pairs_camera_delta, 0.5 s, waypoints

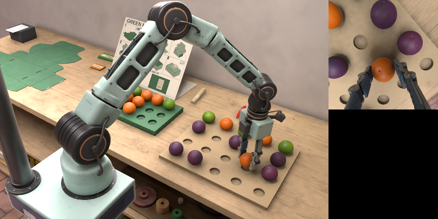R 285 166 1152, -1 83 56, 42 52 -75, 51. Base. Camera 842, 0 -83 -56

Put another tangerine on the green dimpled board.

position x=-54 y=-79 z=+13 rotation rx=+0.1 ry=-5.9 rz=-4.1 grip=-3 | base forward=+0 left=+0 turn_left=+0.0
